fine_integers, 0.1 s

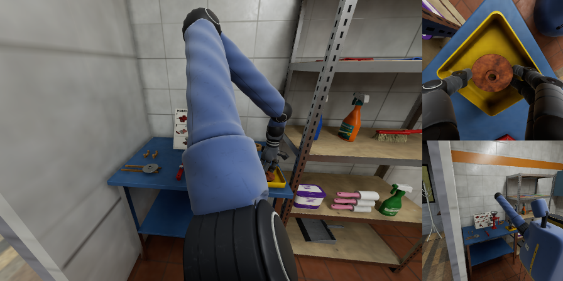R -37 -827 26, 1 1 -100, 57 82 1, 80, tips 0 -53 176, 15 49 178, -15 49 178. Base. Head -75 25. Camera 76 -97 552, 24 -87 -43, -97 -26 0
-3692,-82653,2552,9417,29918,188,7982,0,-5323,17619,1517,4930,17800,-1517,4890,17800,0,0,0,-13072,4411

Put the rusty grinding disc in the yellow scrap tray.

-3760,-82601,2899,9410,29927,128,8313,0,-5523,17619,1517,5230,17800,-1517,5190,17800,-1,-2,2,-13057,4413
